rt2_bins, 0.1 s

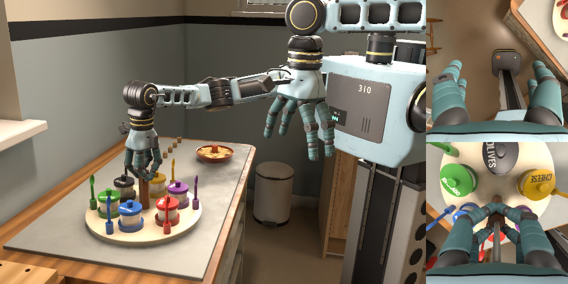R 586 -259 136, 1 -1 -100, -91 -40 0, 0, tips 20 -5 130, 19 4 130, -19 6 130, -19 -4 130. L 411 140 335, 0 0 -100, 0 -100 0, 112, tips 19 66 131, 19 -66 131, -19 -66 131, -19 66 131. Base. Camera 864 659 561, -44 -83 -33, -89 46 2

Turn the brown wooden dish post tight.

0 128 128 128 128 127 87 255 128 128 129 128 128 128 128 128 128 128 128 128 128 128 128 128 128 128 0 128 128 128 128 128 128 128 128 128 128 128 128 128 128 128
